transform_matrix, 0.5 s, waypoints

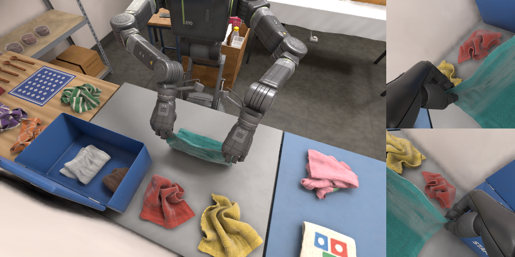R 659 40 947, 2 0 -100, 100 4 2, 0, tips 13 40 125, 21 52 126, 4 53 126, -13 48 121, -28 49 110. L 689 255 946, 2 -1 -100, -95 31 -2, 0, tips 15 -39 126, 20 -52 126, 3 -51 126, -12 -47 122, -27 -48 110. Base. Camera 972 209 1514, -53 -14 -84, -25 97 0
right matrix: -0.038 0.999 0.022 0.659 0.999 0.038 0.000 0.040 -0.001 0.022 -1.000 0.947; gripper: 0.000; thumb: 0.013 0.040 0.125; index: 0.021 0.052 0.126; middle: 0.004 0.053 0.126; ring: -0.013 0.048 0.121; little: -0.028 0.049 0.110
left matrix: -0.305 -0.952 0.019 0.689 -0.952 0.305 -0.007 0.255 0.001 -0.020 -1.000 0.946; gripper: 0.000; thumb: 0.015 -0.039 0.126; index: 0.020 -0.052 0.126; middle: 0.003 -0.051 0.126; ring: -0.012 -0.047 0.122; little: -0.027 -0.048 0.110
base: 0.000 0.000 0.000

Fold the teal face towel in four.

right matrix: -0.038 0.999 0.002 0.674 0.999 0.038 -0.001 0.037 -0.001 0.002 -1.000 0.933; thumb: 0.017 0.060 0.118; index: 0.020 0.037 0.120; middle: 0.004 0.045 0.123; ring: -0.013 0.047 0.121
left matrix: -0.306 -0.952 0.001 0.704 -0.952 0.306 -0.003 0.253 0.002 -0.002 -1.000 0.934; thumb: 0.017 -0.061 0.118; index: 0.020 -0.039 0.121; middle: 0.004 -0.045 0.122; ring: -0.012 -0.048 0.122; little: -0.027 -0.049 0.110
base: 0.000 -0.001 0.000
